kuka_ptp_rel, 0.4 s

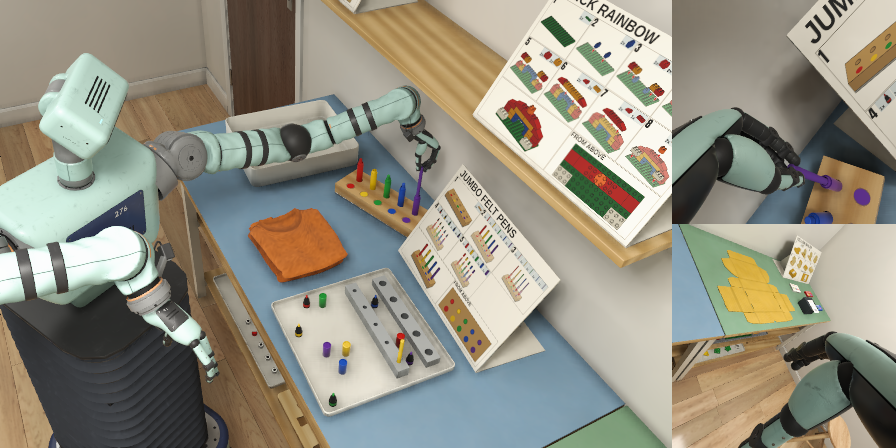R joints 139 71 -104 115 -110 81 -131, 478 -144 1187, 0 0 -100, 100 0 0, 81, tips 13 -10 103, 18 89 104, 3 90 105. L joints 31 69 33 47 68 -101 38, 405 761 986, -2 -20 -98, -62 -76 17, 0, tips 12 -31 106, 18 -46 105, 4 -41 102. Torso joints 246. Base. Camera 1005 -553 2064, -41 62 -67, 81 58 5

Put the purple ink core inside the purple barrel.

R: PTP_REL {A1 0.01, A2 -0.06, A3 0.01, A4 -0.03, A5 0.00, A6 0.02, A7 0.02}
L: PTP_REL {A1 -1.66, A2 -1.59, A3 -0.04, A4 -0.34, A5 -1.14, A6 3.41, A7 -1.58}
L: GRIP(0.0)
